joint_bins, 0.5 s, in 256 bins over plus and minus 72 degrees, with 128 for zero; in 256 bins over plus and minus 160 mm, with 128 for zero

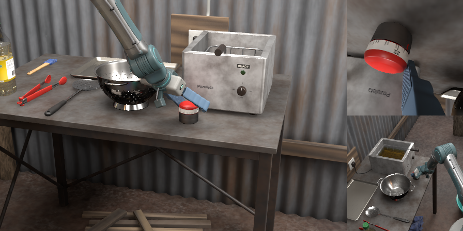R joints 3 59 89 117 22 -140, 791 46 855, 64 30 -71, -43 91 0, 90. Torso joints 232. Camera 69 -1211 1422, 45 81 -39, 88 -48 0

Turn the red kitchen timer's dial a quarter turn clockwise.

129 117 142 131 130 124 255 128
